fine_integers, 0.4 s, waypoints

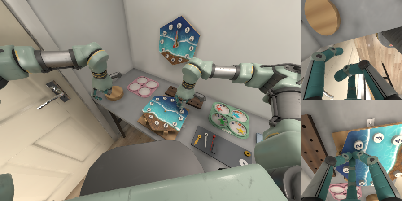R 443 -245 88, 0 0 -100, -17 99 0, 2, tips 0 -8 147, 9 4 148, -7 5 148. L 519 175 151, 10 17 -98, -49 -85 -19, 46, tips 0 -28 102, 28 -16 147, -28 -16 147. Base. Camera 103 -13 560, 64 -10 -76, -15 -99 0
44284,-24549,8848,2696,-31261,-4,156,0,-805,14724,886,419,14764,-681,506,14751,51933,17540,15119,-28504,7686,-797,4575,0,-2838,10231,2762,-1612,14677,-2795,-1614,14651,0,0,0

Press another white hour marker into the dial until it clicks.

46271,-24327,6519,2706,-31281,19,55,0,-663,14656,796,387,14719,-633,446,14727,51904,17653,15112,-28516,7690,-802,4581,0,-2830,10179,2746,-1648,14669,-2787,-1687,14676,-26,9,-7
